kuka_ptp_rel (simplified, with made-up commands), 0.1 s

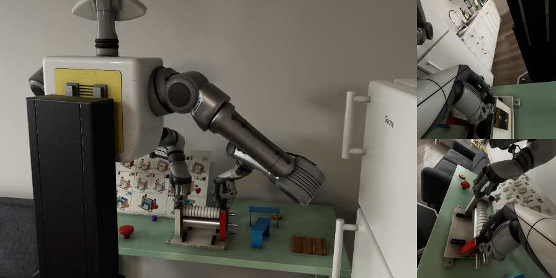R joints 4 56 -31 132 65 -62 -28, 409 -237 152, 0 0 -100, 24 97 0, 13, tips 16 34 134, 27 67 135, 6 61 134, -11 45 62. L joints 38 20 -61 113 74 -83 -51, 372 -68 149, 0 0 -100, 71 70 0, 14, tips 16 -35 133, 27 -67 135, 6 -65 134, -11 -47 60. Torso joints 923. Base. Camera -945 -721 707, 91 37 -21, 38 -93 1

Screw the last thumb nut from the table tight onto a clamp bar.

R: PTP_REL {A1 -1.59, A2 -1.13, A3 0.61, A4 0.75, A5 -3.88, A6 0.09, A7 4.11}
R: GRIP(0.0)
L: GRIP(0.4)
